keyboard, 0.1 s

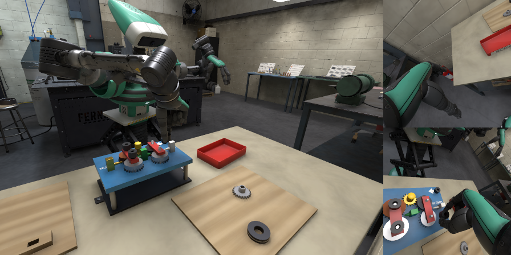R -63 218 492, 0 100 0, 15 0 99, 9, tips 18 30 124, 17 63 126, 7 45 63, -10 43 56, -22 42 51. L 134 130 1016, 1 100 0, -83 1 55, 96, tips 15 12 123, 21 -106 124, 4 -106 125, -13 -107 122, -28 -104 102. Base. Camera 383, 1 36 93, 100 -3 0

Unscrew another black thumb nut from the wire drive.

R> d5 w1 e11 x9
